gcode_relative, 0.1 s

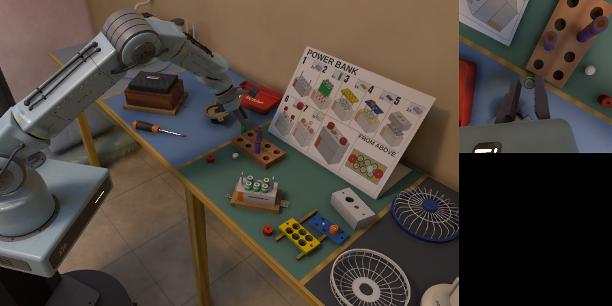R 525 467 71, 50 2 -86, 4 -100 0, 24. Base. Camera 706 -486 725, -18 76 -63, 97 23 0

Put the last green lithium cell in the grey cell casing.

G91 G1 X0.0 Y0.0 Z0.0 A0.0 B0.0 C0.0 S20.8
